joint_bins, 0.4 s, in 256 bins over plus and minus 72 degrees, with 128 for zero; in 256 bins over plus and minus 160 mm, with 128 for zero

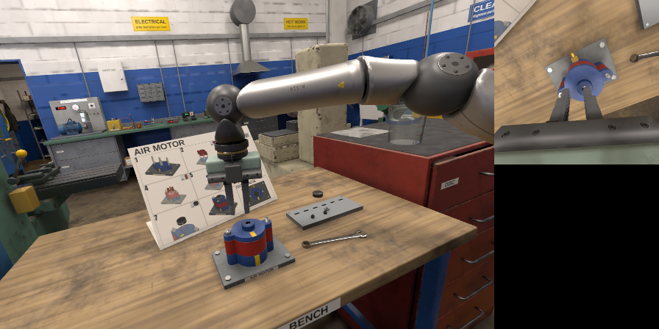R joints 55 54 53 55 139 -86 84, 597 -353 139, 0 0 -100, -99 13 0, 21. Torso joints 465. Base. Camera 623 102 377, -11 -95 -29, -98 15 -11

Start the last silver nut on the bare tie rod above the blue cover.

152 121 142 148 125 131 67 49 128 128 128 128
